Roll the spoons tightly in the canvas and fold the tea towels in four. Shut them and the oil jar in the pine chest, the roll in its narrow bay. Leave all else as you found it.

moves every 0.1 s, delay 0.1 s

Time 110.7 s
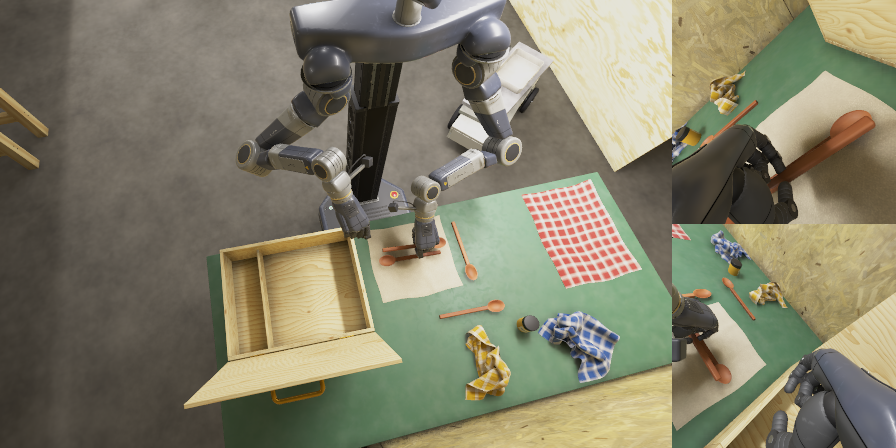C567 R516744346500600500555500417012t518528606i517566608m506543574r490540566l479539560e441732398 L570794349500600500483500599003t517466606i518442608m506455564r490458557l478459553e634744416

L500511501
L501511501
L501511501
L500508502
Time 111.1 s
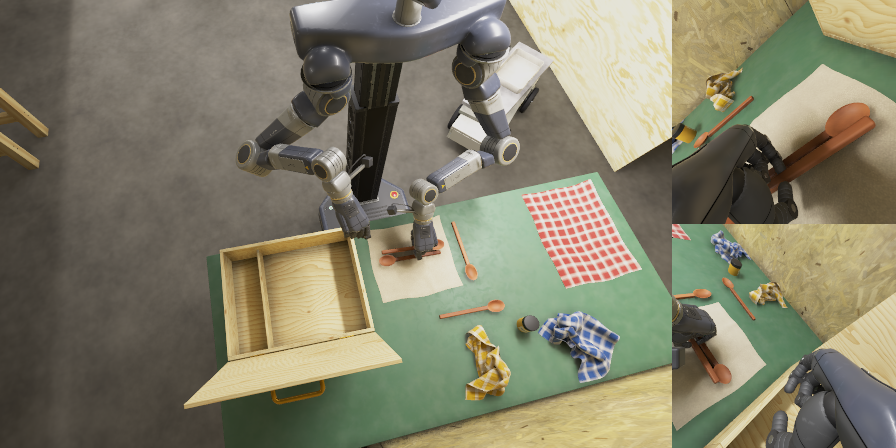C567 R516744346500600500555500417012t518528606i517566608m506543574r490540566l479539560e441732398 L570799349500600500483500598003t517466606i518442608m506455564r490458557l478459553e633746418

L500505501
L500503501
Le501498497
hold
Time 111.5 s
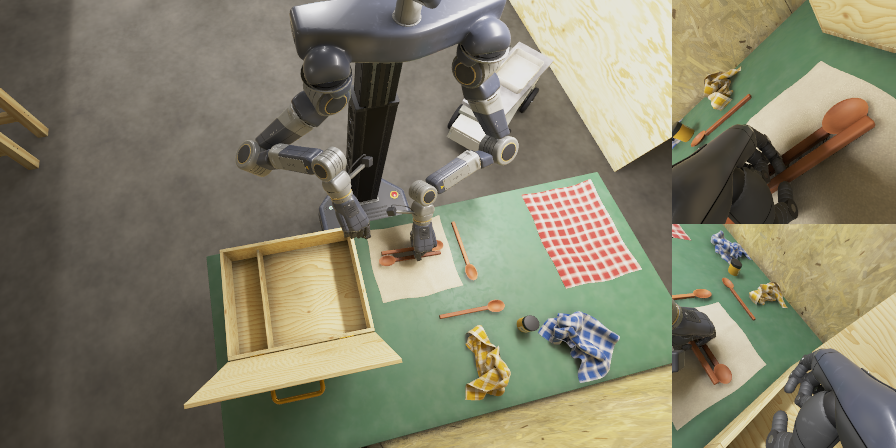C567 R516744346500600500555500417012t518528606i517566608m506543574r490540566l479539560e441732398 L570801349500600499483501598003t517466606i518442607m506455564r490458557l478459553e633746418

hold
L500500501500500500500
hold
hold
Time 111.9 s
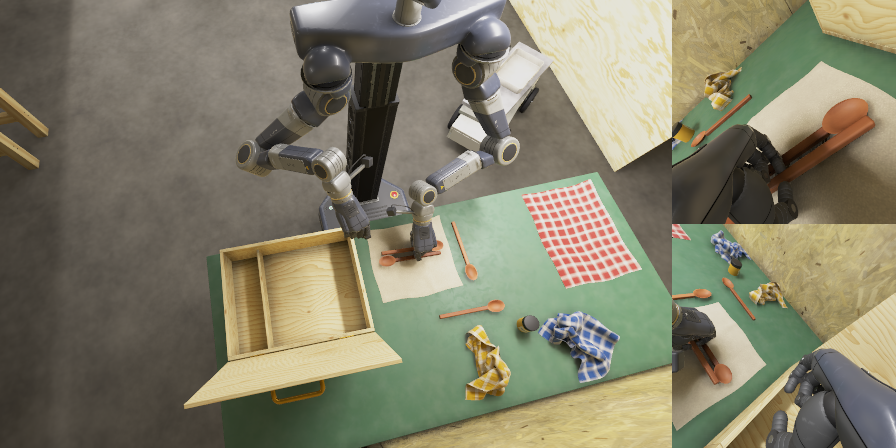C567 R516744346500600500555500417012t518528606i517566608m506543574r490540566l479539560e441732398 L570800349500600499483501598003t517466606i518442607m506455564r490458557l478459553e633746417

hold
L500499501500500500500
hold
hold
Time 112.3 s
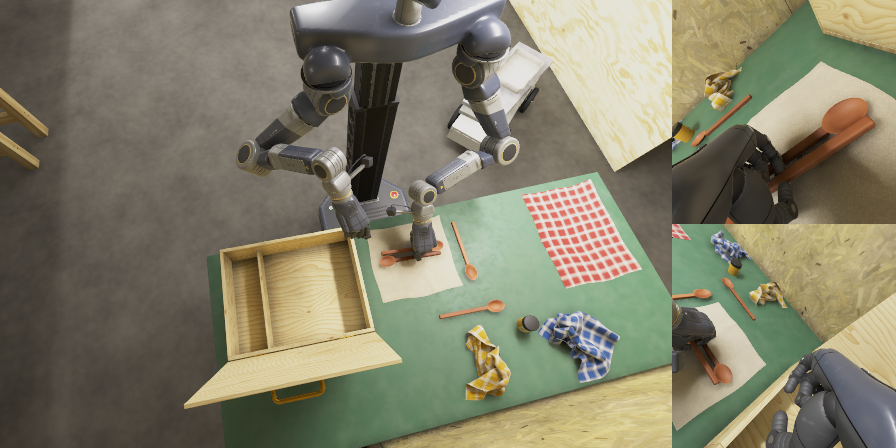C567 R516744346500600500555500417012t518528606i517566608m506543574r490540566l479539560e441732398 L570800349500600499483501598003t517466606i518442607m506455564r490458557l478459553e633746417

L501500501
Lt501498500
Lt500499500i500502499
Lt500500499i500499500
Lt500501499i500498500
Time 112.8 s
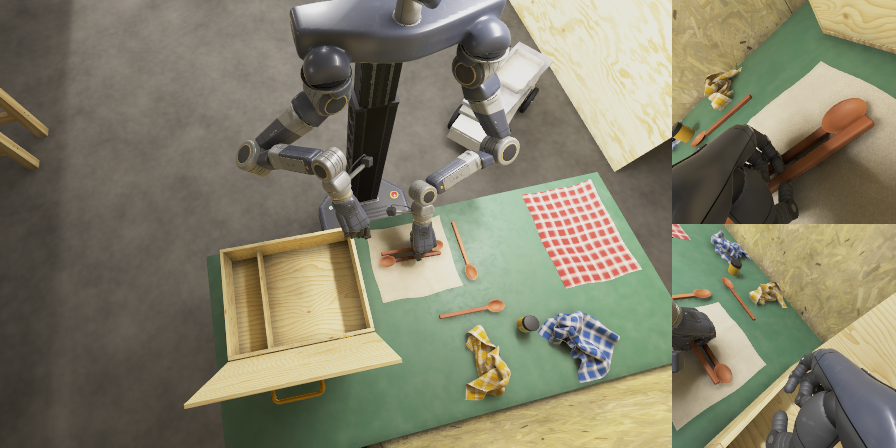C567 R516744346500600500555500417012t518528606i517566608m506543574r490540566l479539560e441732398 L570801349500600499483501598003t517467606i518442607m506455564r490458557l478459553e633746417

Lt500503501i500497500
Lt500504501i500496500
Lt500503500
Lt500501499i499498500
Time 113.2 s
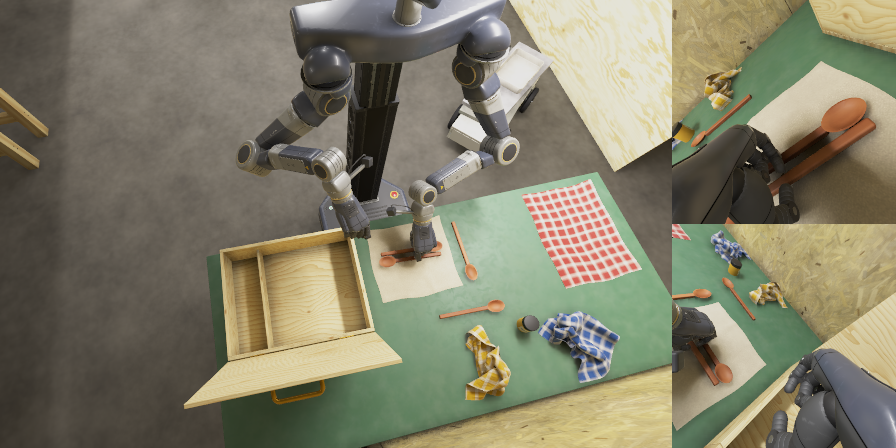C567 R516744346500600500555500417012t518528606i517566608m506543574r490540566l479539560e441732398 L570801349500600499483501598007t517469607i518439607m506455564r490458557l478459553e633746417

Li499499500
hold
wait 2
L501494501501500500500
L502488500t500502500i500497500m500501502r500501502l500500501
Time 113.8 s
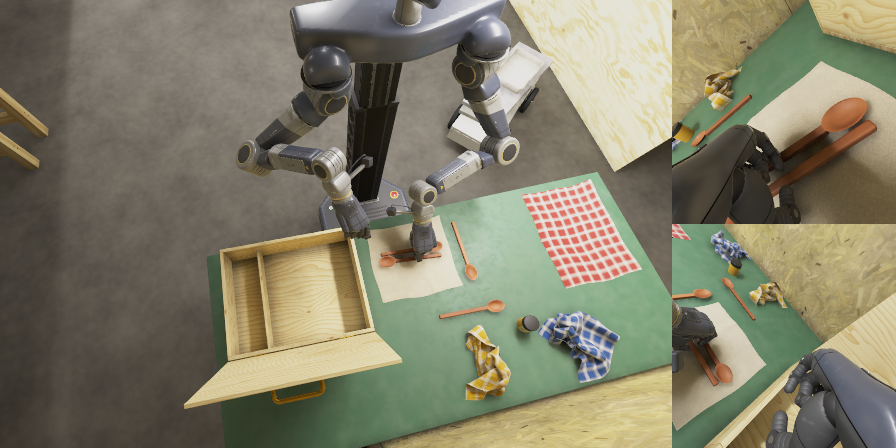C567 R516744346500600500555500417012t518528606i517566608m506543574r490540566l479539560e441732398 L570801349500600499483501598009t517470606i518437607m506455564r490458557l478459553e633746417

L504482498m500501505r500501504l501502503
L507478495m500500506
L511479490m500500506l501502503
L515483485m500500505r500500502l500500502
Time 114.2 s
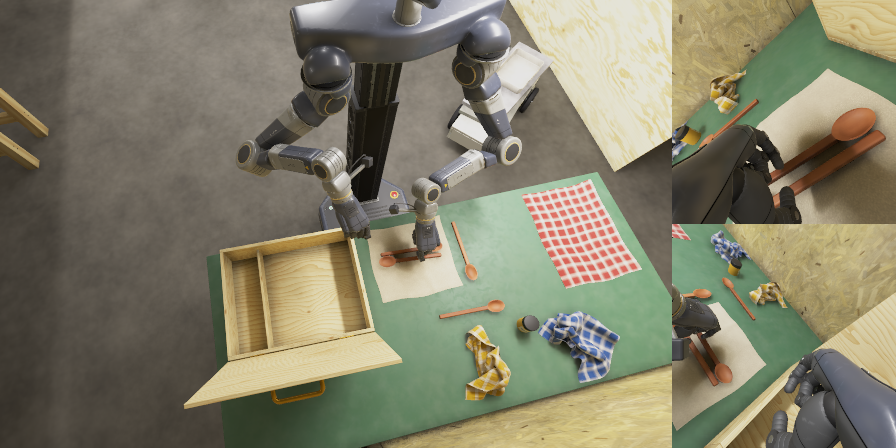C567 R516744346500600500555500417012t518528606i517566608m506543574r490540566l479539560e441732398 L572792347500600500483500598012t517472606i518434607m506456570r490459561l479461555e635743415

L519487482500499500500r500500502l500500502e510489492
L521489480r500500502l500500502e510488492
L521489479m500500501r500500502e509489493
L521490479r500500502l500500502e508489493
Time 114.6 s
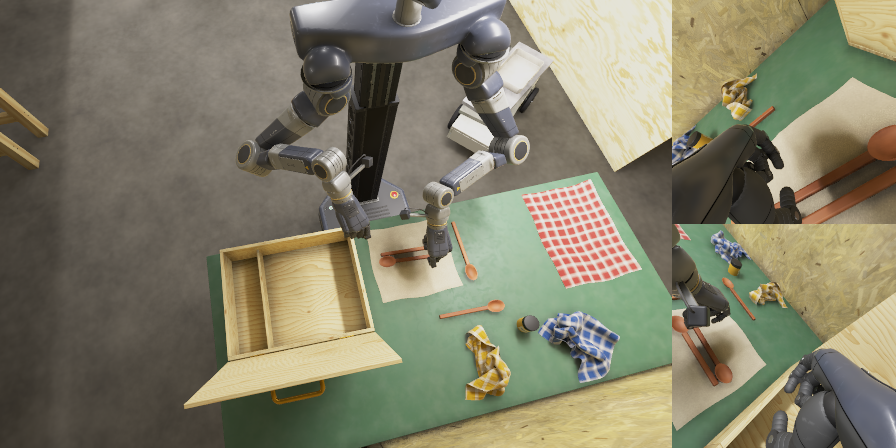C567 R516744346500600500555500417012t518528606i517566608m506543574r490540566l479539560e441732398 L579787340500600500482500598012t517472606i518434607m506456574r490459563l479461558e638740413

L522490479500500500500r500500502
L522490479
L521491479r500501501
L521493478500500500500r500501501
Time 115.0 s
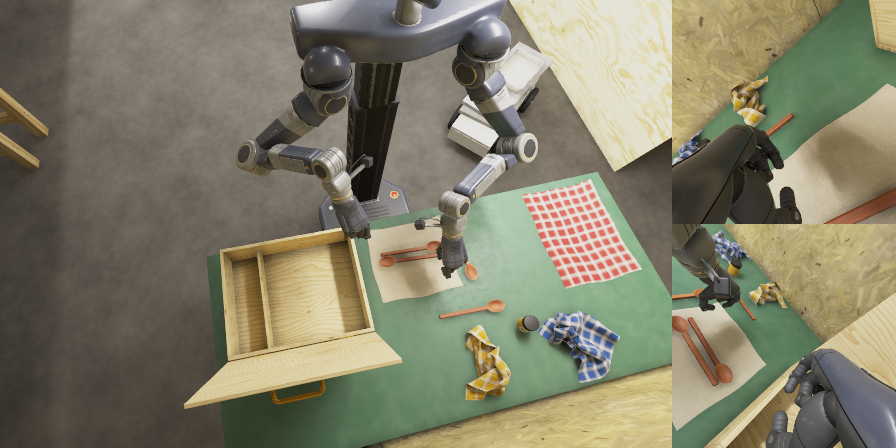C567 R516744346500600500555500417012t518528606i517566608m506543574r490540566l479539560e441732398 L589783330500600500482500598012t517472606i518434607m506456574r490459565l478461559e642735410

L521495479
L521498479e504489491
L520502479
L520506478
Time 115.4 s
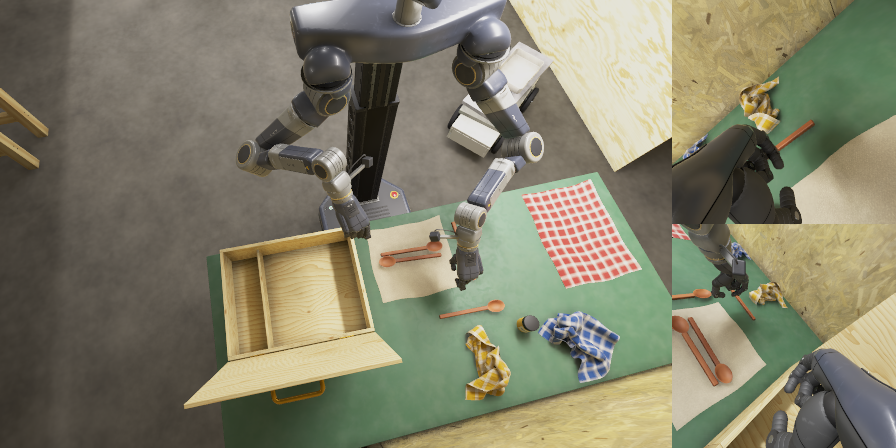C567 R517744346500600500555500417012t518528606i517566608m506543574r490540566l479539560e441732398 L598781320500600501482499598012t517472606i518434607m506456574r490460566l478461559e644731407

L519509479
L519512479500500500500
L519513479
L519513479
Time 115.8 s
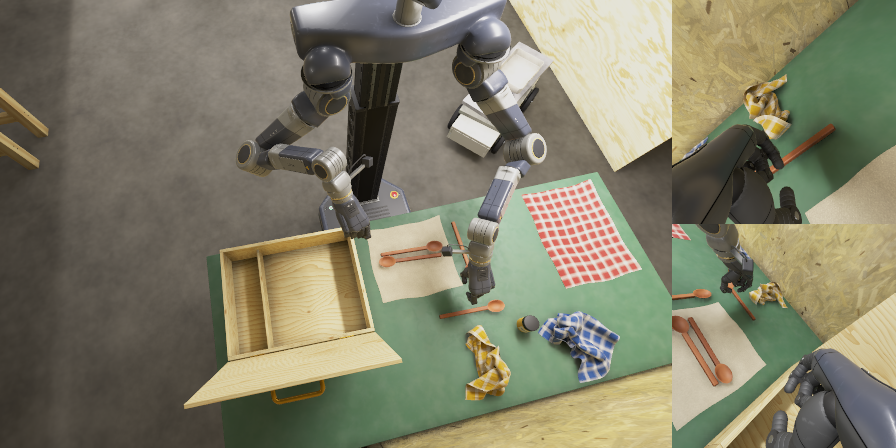C567 R517744346500600500555500417012t518528606i517566608m506543574r490540566l479539560e441732398 L607786309500600501482499598012t517472606i518434607m506456574r490460566l478461559e642728402

L519512479e493493487
L518512479e492492485
L515510483
L510507489
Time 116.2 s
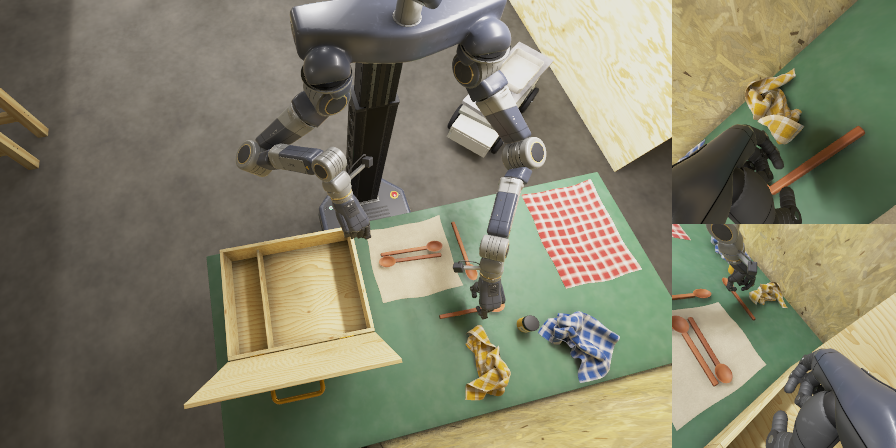C567 R517744346500600500555500417012t518528606i517566608m506543574r490540566l479539560e441732398 L614791300500600501482499598012t517472606i518434607m506456574r490460566l478461559e640726398

L505502495
hold
L501499501
hold
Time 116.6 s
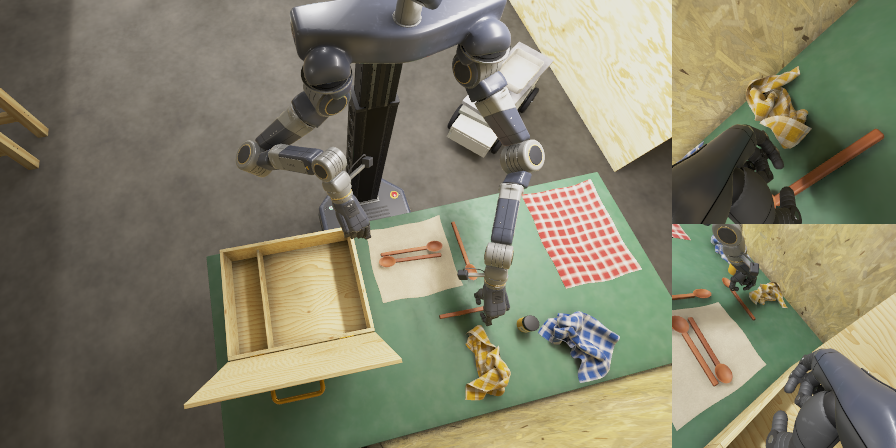C567 R517744346500600500555500417012t518528606i517566608m506543574r490540566l479539560e441732398 L617793297500600501482499598012t517472606i518434607m506456574r490460566l478461559e638726396

hold
L500502502
L499504502
L498507501
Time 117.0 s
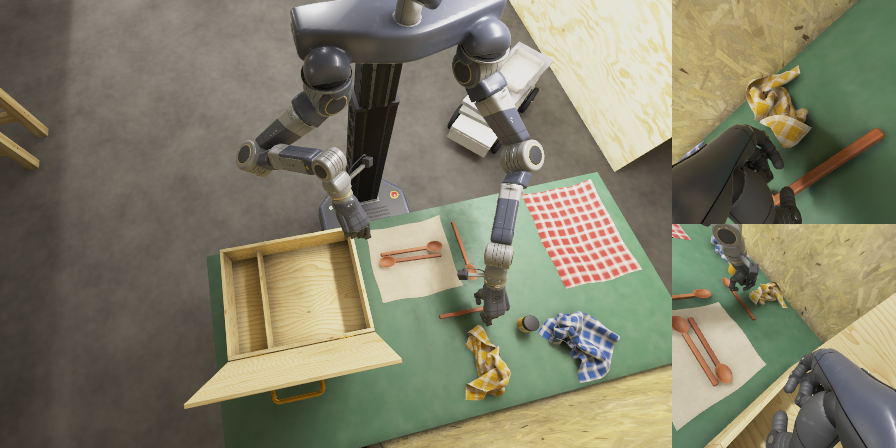C567 R517744346500600500555500417012t518528606i517566608m506543574r490540566l479539560e441732398 L617794297500600501482499598012t517472606i518434607m506456574r490460566l478461559e638726396

L497509501
L497510501
L498510501
L498509501499501500500
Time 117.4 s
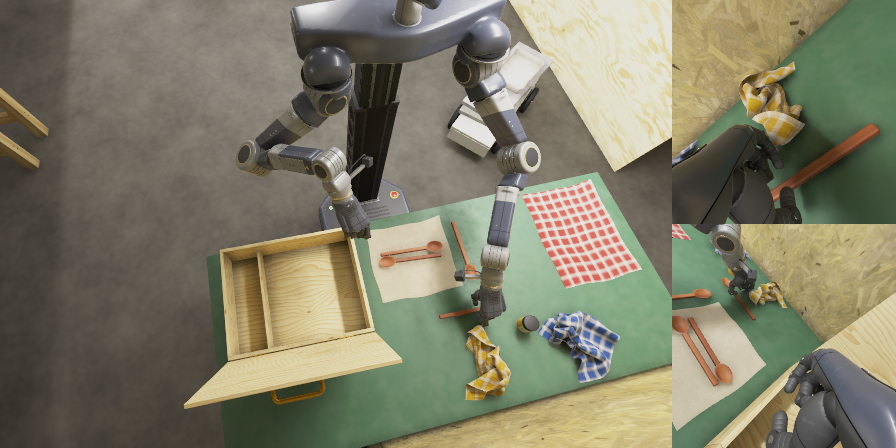C567 R517744346500600500555500417012t518528606i517566608m506543574r490540566l479539560e441732398 L616798297500600501482499598012t517472606i518434607m506456574r490460566l478461559e636727395

L498509501
L498508501
L499505501
L500502501
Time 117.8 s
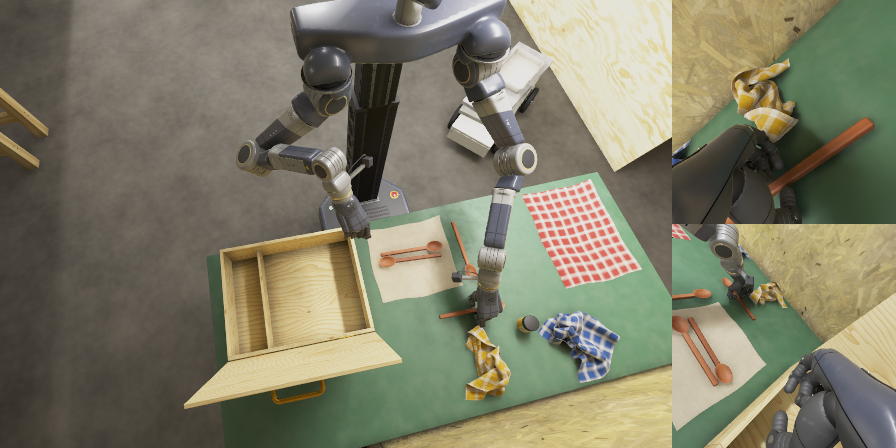C567 R517744346500600500555500417012t518528606i517566608m506543574r490540566l479539560e441732398 L615802297500600500483500598012t517472606i518434607m506456574r490460566l478461559e633729395

hold
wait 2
L500500502
hold
L500500501
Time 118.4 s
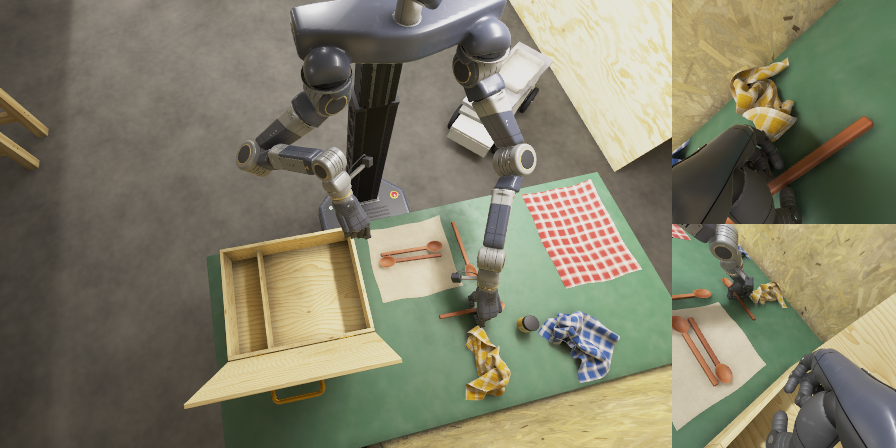C567 R517744346500600500555500417012t518528606i517566608m506543574r490540566l479539560e441732398 L615803297500600500482500598012t517472606i518434607m506456574r490460566l478461559e633729395

hold
L500500501t500501501
hold
Li499499501
hold
L500501501
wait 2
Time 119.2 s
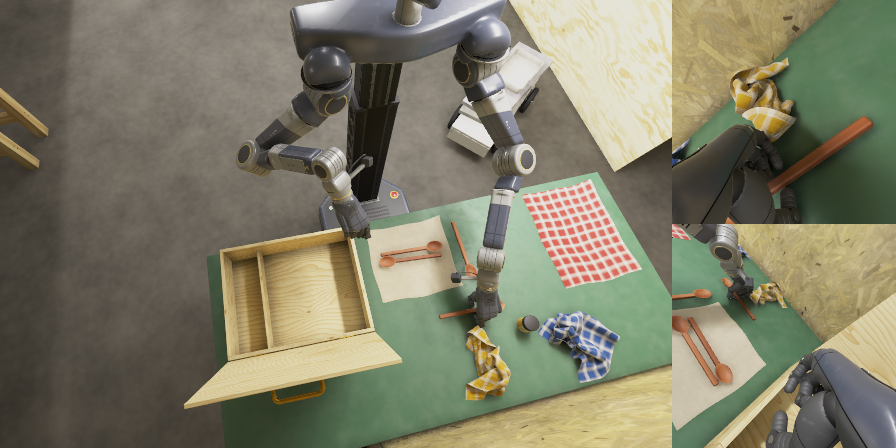C567 R516744346500600500555500417012t518528606i517566608m506543574r490540566l479539560e441732398 L615803297500600500482500598013t517473607i517434607m506456574r490460566l478461559e633729395

hold
Lt500495500i500504501
hold
L500500502i500505501
Lt500497500i500505500
Li500505500
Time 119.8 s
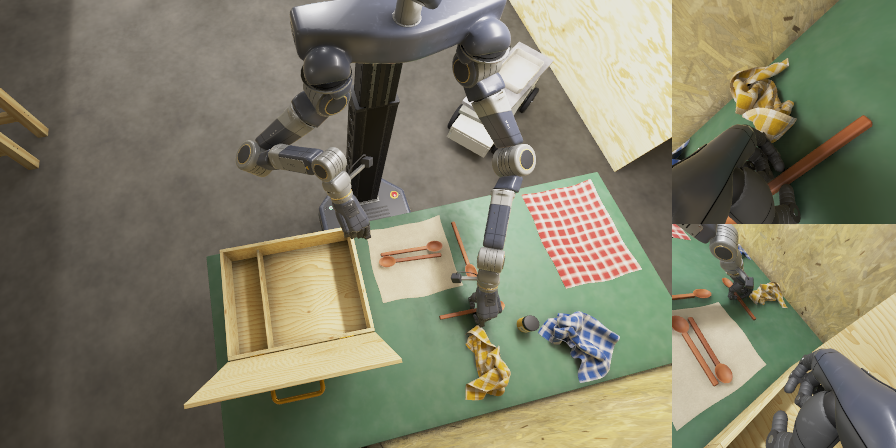C567 R517744346500600500555500417012t518528606i517566608m506543574r490540566l479539560e441732398 L615803296500600500482500598007t517469607i518438608m506456574r490460566l478461559e633729395

Lt500498500i500505500
Li500501500
Lt500500499i500502499m500500499r500500499
Lt501498498i501503498m500500497r500500497l501500498
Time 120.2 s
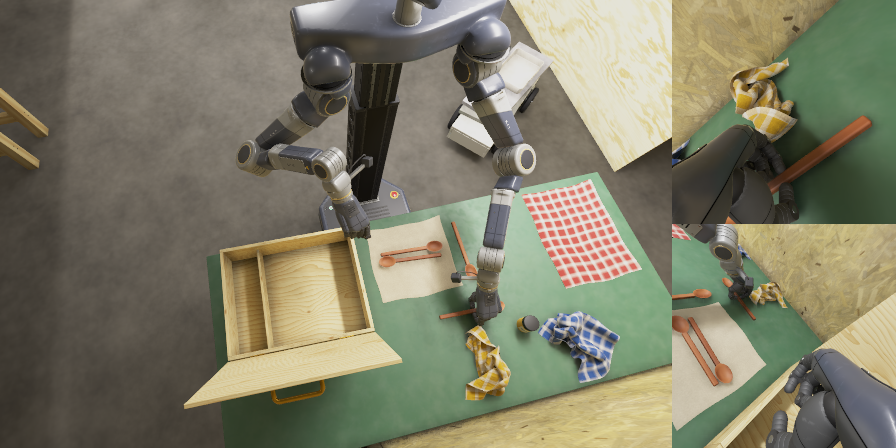C567 R516744346500600500555500417012t518528606i517566608m506543574r490540566l479539560e441732398 L615803297500600500482500598003t517467607i518441608m506456574r490460566l478461559e633729395

hold
Lt501497499i501504499m500500497r500500497l501499497
L500500501t500497499m500500497r500500497l501500497
Lm500500497r500500497
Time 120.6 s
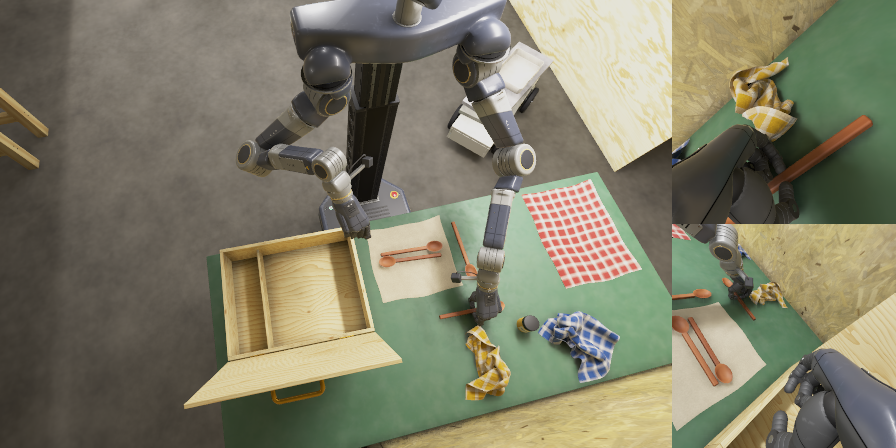C567 R517744346500600500555500417012t518528606i517566608m506543574r490540566l479539560e441732398 L615803297500600500482500598003t518467606i519442607m506456570r490460562l479461556e633729395

Li500504499m500500497r500500497l500500498
Lm500500497l500499498
hold
Lt500496498m500500497r500499498l500499498
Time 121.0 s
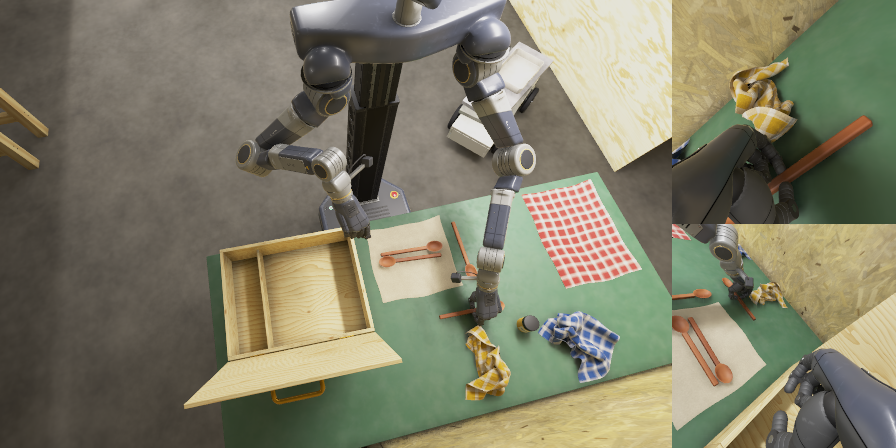C567 R516744346500600500555500417012t518528606i517566608m506543574r490540566l479539560e441732398 L615803297500600500482500598002t518466606i518442608m507456566r491460559l479460553e633729395

hold
hold
Lm500499500r499499499l500499499
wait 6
L501498501
L501497501
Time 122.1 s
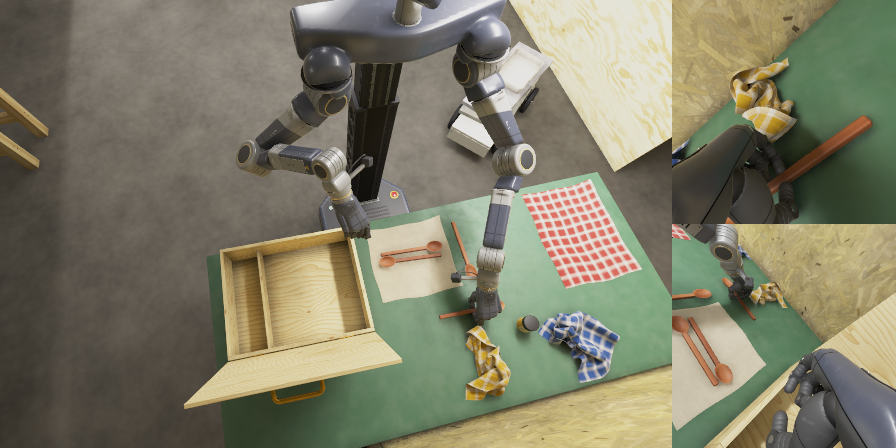C567 R516744346500600500555500417012t518528606i517566608m506543574r490540566l479539560e441732398 L615803297500600500483500598003t518466606i518442608m507455565r490459557l478459552e633729395

L501495501
L500492501
L500491502
L500491502
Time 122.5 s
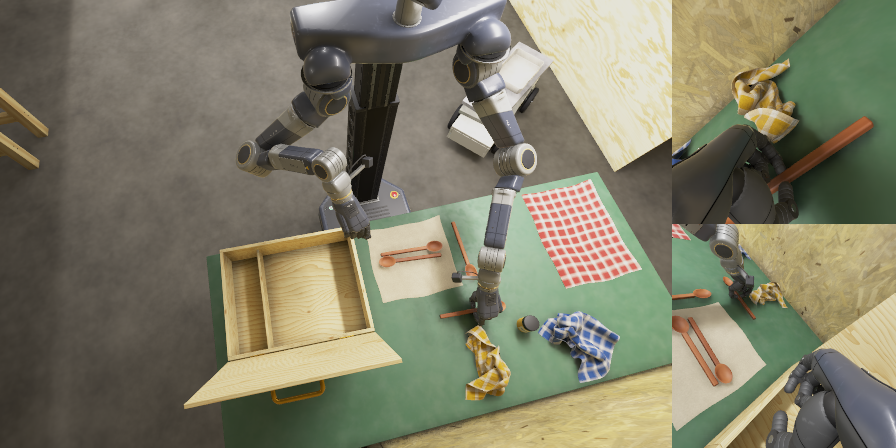C567 R517744346500600500555500417012t518528606i517566608m506543574r490540566l479539560e441732398 L615801297500600500482500598003t517466606i518442608m507455565r490459557l478459552e634728395

L500492501
L500492501
L500494501
L500495501
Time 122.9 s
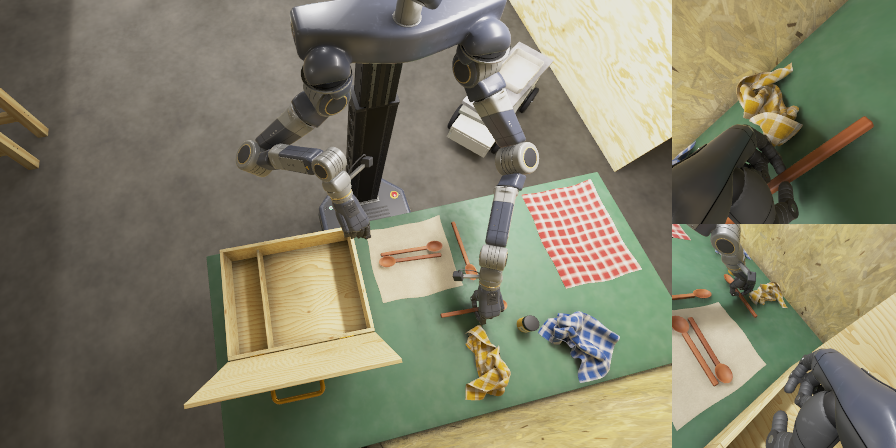C567 R517744346500600500555500417012t518528606i517566608m506543574r490540566l479539560e441732398 L615798297500600500482500598003t517466606i518442608m507455565r490459557l478459552e635728396

hold
hold
hold
L498495504
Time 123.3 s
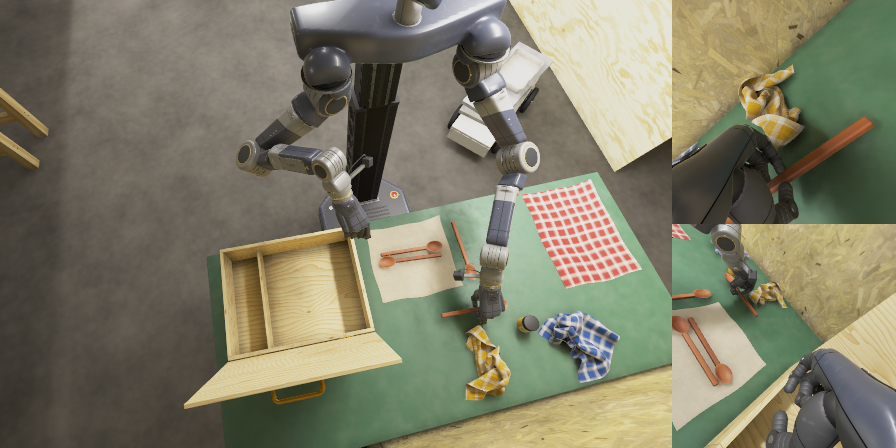C567 R517744346500600500555500417012t518528606i517566608m506543574r490540566l479539560e441732398 L615797297500600500482500598003t517466606i518442608m507455565r490459557l478459552e636728396

L495491509i501505498r500499500
L492487514
L489484517
L487483518
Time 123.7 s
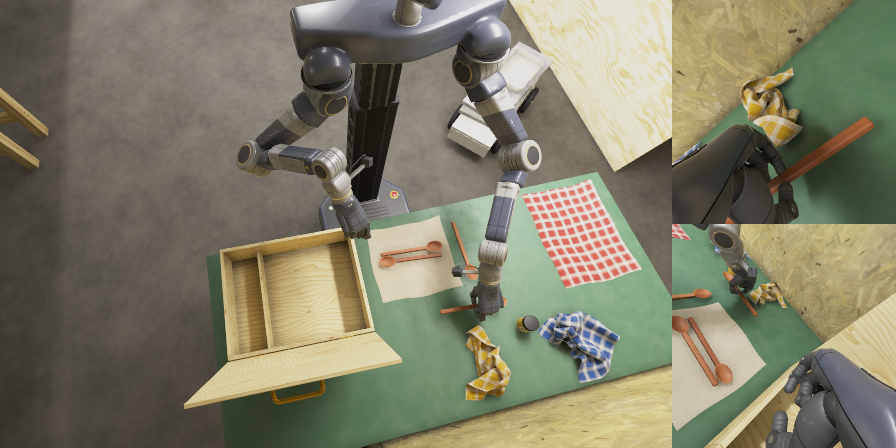C567 R517744346500600500555500417012t518528606i517566608m506543574r490540566l479539560e441732398 L613793301500600500482500598003t517466606i518442608m507455565r490458557l478459552e639729400

L487485518e508500508
L487487518e507500507
L486490519e505503508
L484494520500500501500e502505508
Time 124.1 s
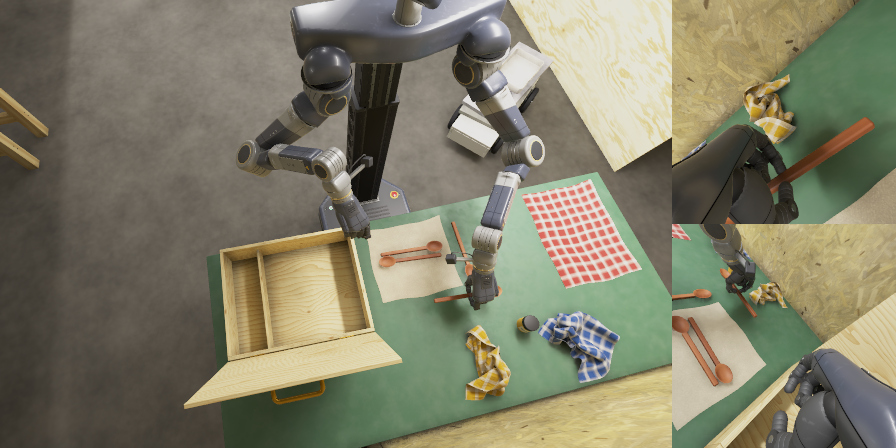C567 R517744346500600500555500417012t518528606i517566608m506543574r490540566l479539560e441732398 L607787308500600500482500598003t517466606i518442608m507455565r490458557l478459552e642730403

L483496520e501506508
L482498521e499507507
L483500521e499507507
L482500521
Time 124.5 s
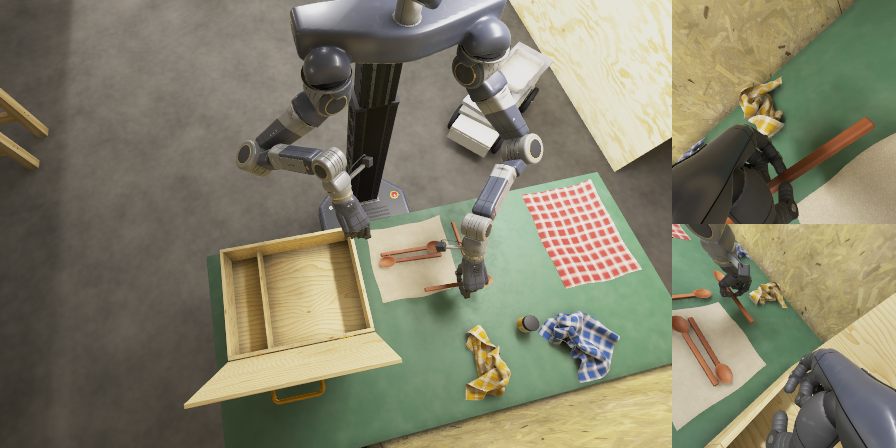C567 R517744346500600500555500417012t518528606i517566608m506543574r490540566l479539560e441732398 L600785316499600499482500598003t517466606i518442608m507455565r490458557l478459552e642732406

L482500521
L482500521
L482500521
L482500521
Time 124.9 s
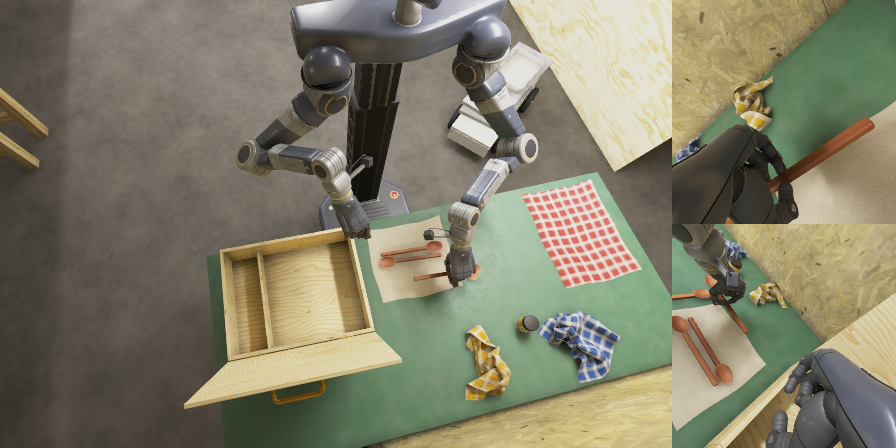C567 R517744346500600500555500417012t518528606i517566608m506543574r490540566l479539560e441732398 L591786325499600499482500598003t517466606i518442608m507455565r490458557l478459552e640737411

L483500521e497505503
L483500521
L482500521t501497499i501505497
L482501521
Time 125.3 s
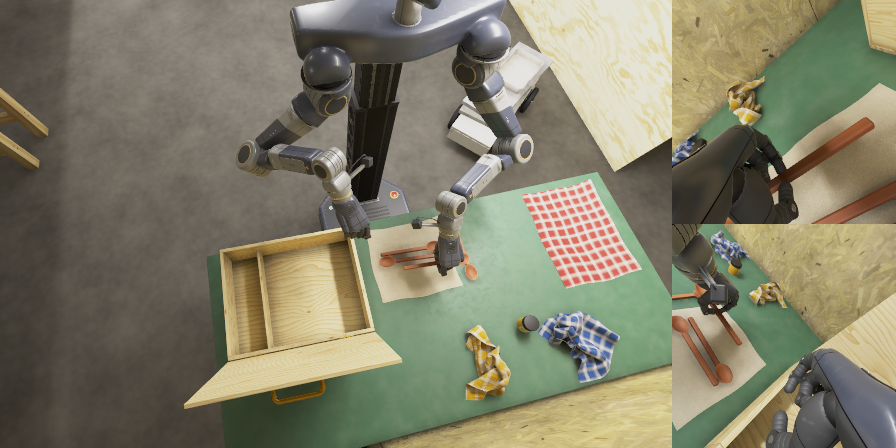C567 R517744346500600500555500417012t518528606i517566608m506543574r490540566l479539560e441732398 L583786334499600499482500598003t517466606i518442608m507455565r490458557l478459552e639740413

L483501521
L483503520
L484506518500501500500e494504501
L485511517
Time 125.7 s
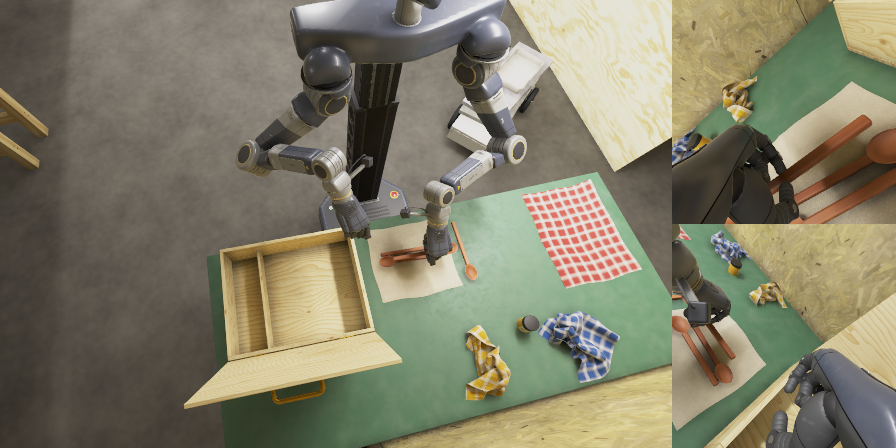C567 R516744346500600500555500417012t518528606i517566608m506543574r490540566l479539560e441732398 L576787343499600500482500598003t518467606i519443608m507455565r490458557l478459552e636743415

L487514515
L491513511
L494510508
L497505504
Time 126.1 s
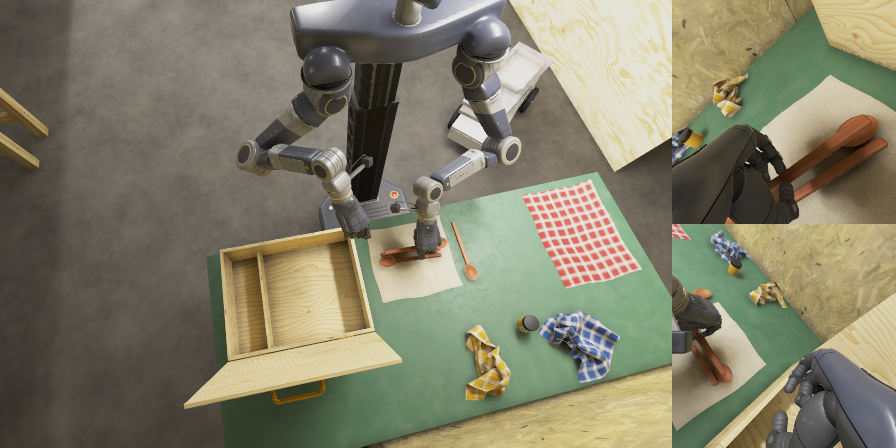C567 R516744346500600500555500417012t518528606i517566608m506543574r490540566l479539560e441732398 L571792348500600500483500599003t518467606i519443608m507455565r490458557l478459552e633746417

hold
hold
hold
L501502501
L501504502
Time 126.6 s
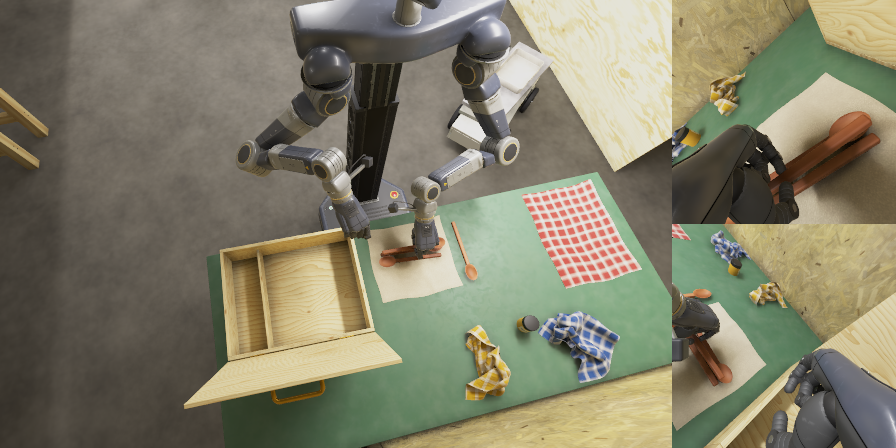C567 R516744346500600500555500417012t518528606i517566608m506543574r490540566l479539560e441732398 L570793348499600500483500599003t518467606i519443608m507455565r490458557l478459552e633746417

L500506502
L500507502
L500508502501500499500
L501508502
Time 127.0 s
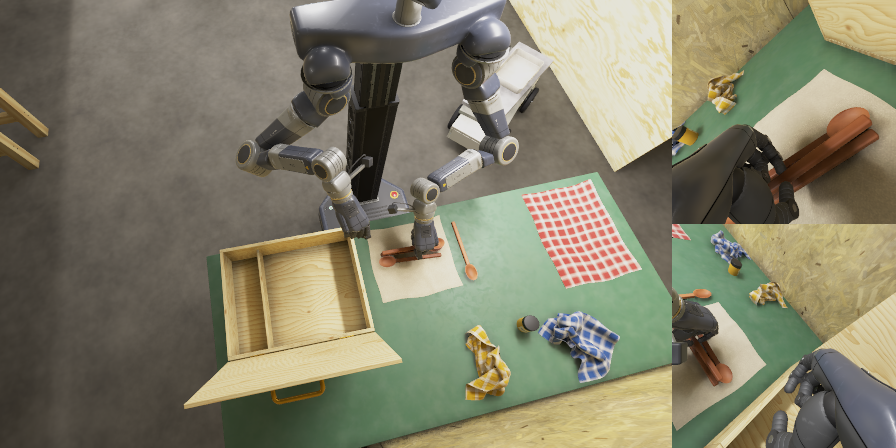C567 R516744346500600500555500417012t518528606i517566608m506543574r490540566l479539560e441732398 L570796349500600500483500599003t518467606i519443608m507455565r490458557l478459552e632746418

L500506502500500500500
L500504501
L501502501
hold
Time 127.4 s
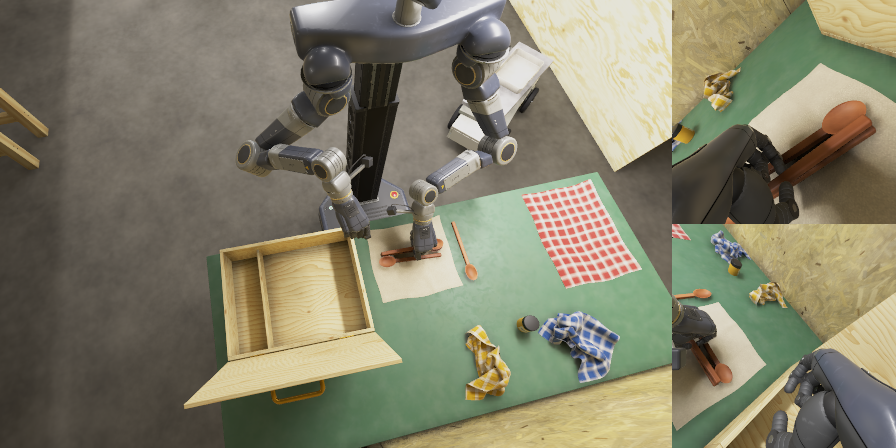C567 R516744346500600500555500417012t518528606i517566608m506543574r490540566l479539560e441732398 L570799349500600500483500599003t518467606i519443608m507455565r490458557l478459552e632747418

hold
hold
Lt500498500i500503499
L500500501t499500500i500501500
Lt500502500i500498500
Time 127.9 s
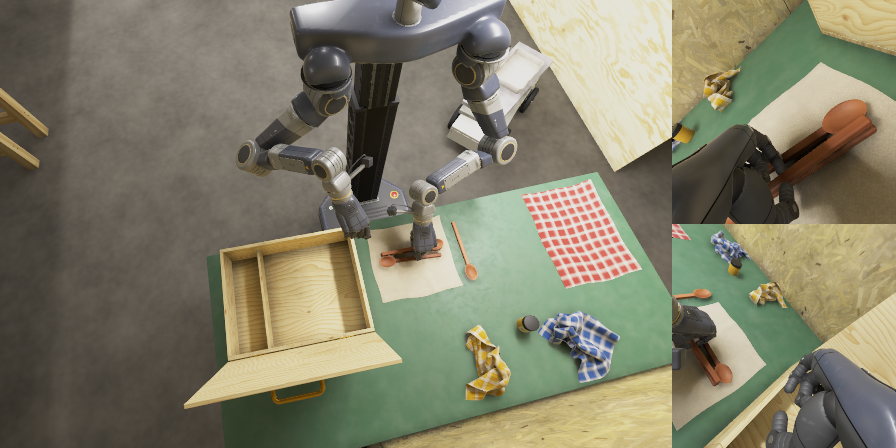C567 R516744346500600500555500417012t518528606i517566608m506543574r490540566l479539560e441732398 L570799349500600500483500599003t518467607i518443608m507455565r490458557l478459552e632747419

Lt500503500i500497499
Lt501504500i500496500
Lt500505500i499493500m500501502r500500502l500501502
Lt500502500i499495500m500501505l501502503
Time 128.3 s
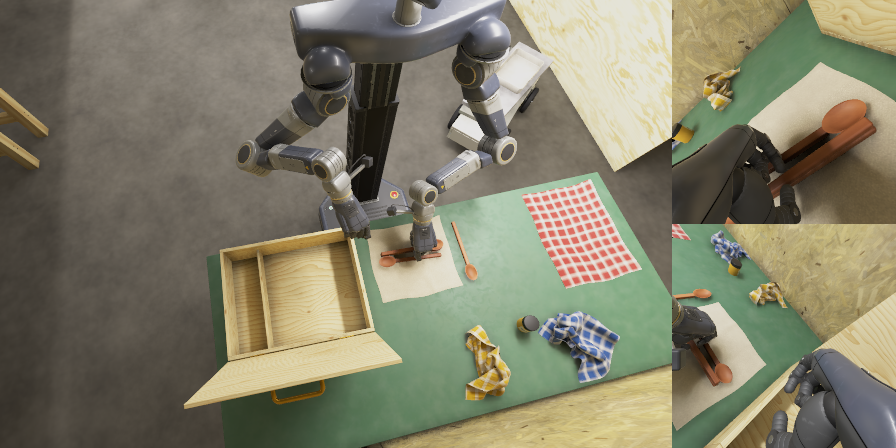C567 R516744346500600500555500417012t518528606i517566608m506543574r490540566l479539560e441732398 L570799349500600500483500599010t518471607i518438608m507455565r490458558l478459552e632747419

Lm500500506r500502506l500502505
Lm500500506
Lm500500504r500501504l500500504
Lm500501503r500500502l501500502
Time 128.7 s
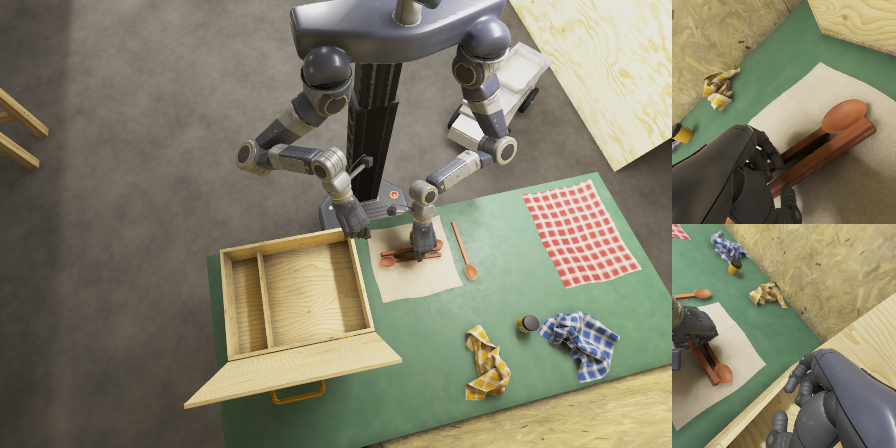C567 R516744346500600500555500417012t518528606i517566608m506543574r490540566l479539560e441732398 L570799349500600500483500599012t518472607i517435608m507456572r490460563l478461557e632747419

Lr500500502l501500502
Lr500500502
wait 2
L501492502e503497496
L503484502e505495496
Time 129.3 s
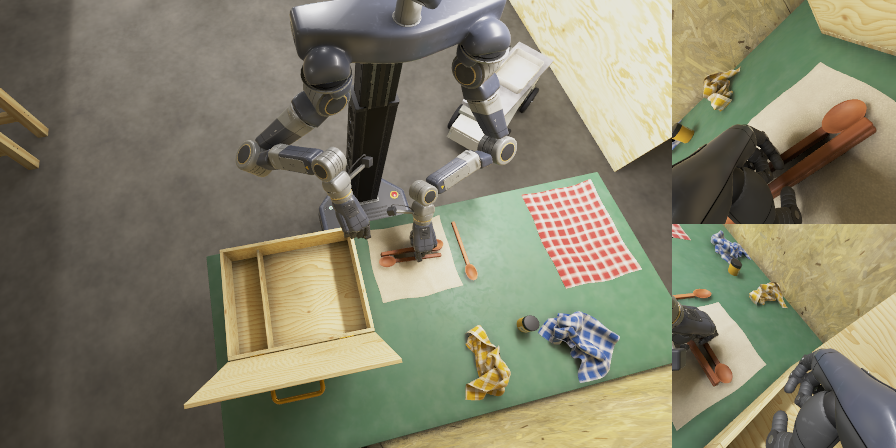C567 R516744346501600500555500417012t518528606i517566608m506543574r490540566l479539560e441732398 L570798349500600500483500599011t518472607i517435608m507457574r490460566l479461559e632747418

L506477503e507494498
L510473505e510494501
L516473507500501500500e515493505
L522476509e519492509
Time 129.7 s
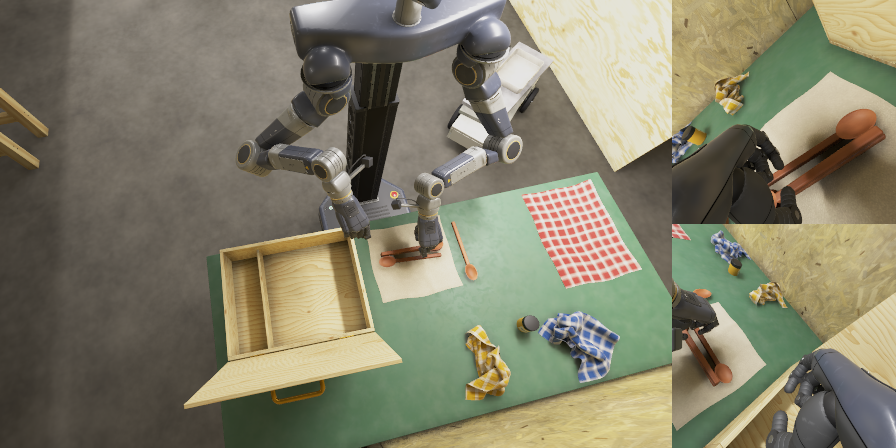C567 R516744346501600500555500417012t518528606i517566608m506543574r490540566l479539560e441732398 L573789350500600500483500599011t518472607i517435608m507457574r490460566l479461559e635745418

L526479511500501500500
L527480511500502500500
L528480511
L528480512500501500500
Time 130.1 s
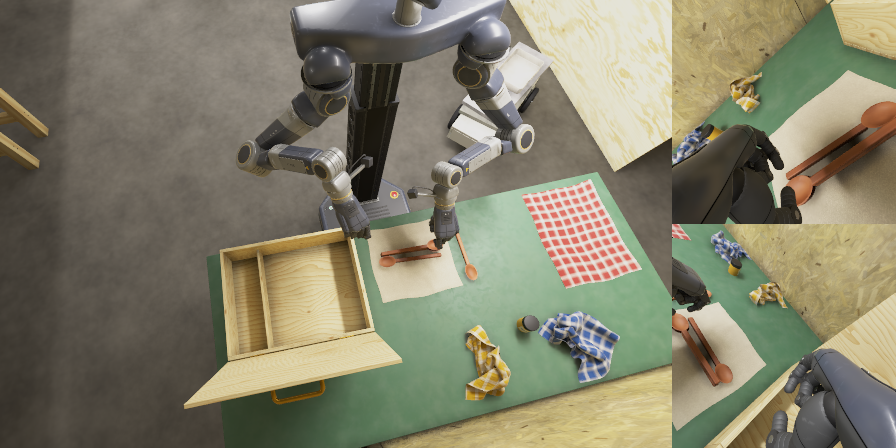C567 R517744346501600500555500417012t518528606i517566608m506543574r490540566l479539560e441732398 L586778355500600500486500599011t518472607i517435608m507457574r490460566l479461559e646740426

L528481512500502500500e522484519
L528481511e522482519
L529481512501501500500
L529481512500502500500
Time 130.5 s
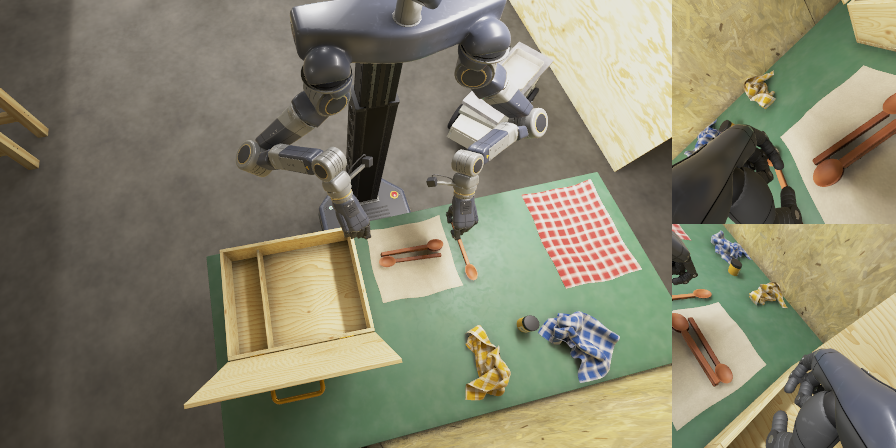C567 R517744346500600500555500417012t518528606i517566608m506543574r490540566l479539560e441732398 L598770360500600500488500599011t518472607i517435608m507457574r490460566l479461559e655733436

L529482512
L529483512500502500500
L531486511501502500500
L532488511500503500500
